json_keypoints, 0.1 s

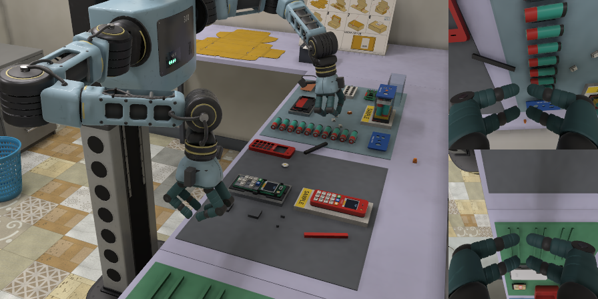R 372 -418 928, 0 -12 -99, 100 0 0, 7, tips 19 -12 110, 19 12 109, -19 12 109, -19 -12 109. L 500 250 886, 23 -4 -97, 14 99 -1, 9, tips 19 12 110, 19 -13 110, -19 -12 109, -19 12 109. Base. Camera 713 -1099 1492, -34 81 -48, 92 39 0
{"right": {"points": [372.5, -403.2, 1046.6, 358.3, -418.1, 927.6, 385.8, -418.0, 927.5], "thumb": [18.6, -12.0, 109.5], "index": [18.6, 11.7, 109.2], "middle": [-18.6, 11.6, 108.6], "ring": [-18.6, -12.1, 109.2]}, "left": {"points": [471.7, 254.2, 1002.9, 501.6, 263.9, 886.1, 497.6, 235.2, 886.3], "thumb": [18.6, 12.5, 109.5], "index": [18.6, -12.7, 109.7], "middle": [-18.6, -12.0, 109.1], "ring": [-18.6, 11.9, 109.3]}, "base": [0.0, 0.0, 0.000]}

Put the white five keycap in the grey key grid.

{"right": {"points": [372.6, -403.0, 1046.4, 358.2, -418.1, 927.4, 386.1, -418.0, 927.3], "thumb": [18.6, -12.8, 109.3], "index": [18.6, 11.8, 109.1], "middle": [-18.6, 11.1, 108.4], "ring": [-18.6, -11.6, 109.0]}, "left": {"points": [500.3, 329.7, 1001.5, 519.5, 348.5, 883.7, 524.9, 319.7, 883.6], "thumb": [18.6, 11.8, 109.5], "middle": [-18.6, -11.7, 109.0], "ring": [-18.6, 12.0, 109.2]}}
